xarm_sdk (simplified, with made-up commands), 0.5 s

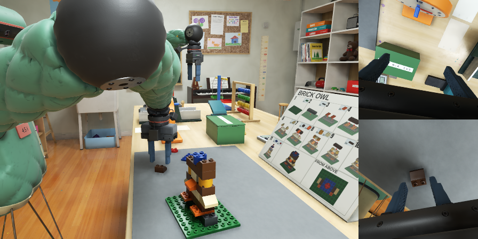R 577 -138 51, 0 0 -100, 82 -57 0, 45. L 823 252 294, 0 0 -100, 0 100 0, 110. Camera 445 -894 358, 25 94 -22, 97 -26 -1
right.set_servo_cartesian([577.2, -138.0, 51.3, 179.8, 0.2, 55.4])
right.set_gripper_position(351)
left.set_servo_cartesian([823.5, 252.3, 294.5, 180.0, -0.1, -180.0])
left.set_gripper_position(850)

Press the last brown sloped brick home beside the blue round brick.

right.set_servo_cartesian([577.2, -137.9, 26.5, 179.9, 0.2, 55.5])
left.set_servo_cartesian([823.7, 251.9, 294.4, 180.0, -0.1, -180.0])
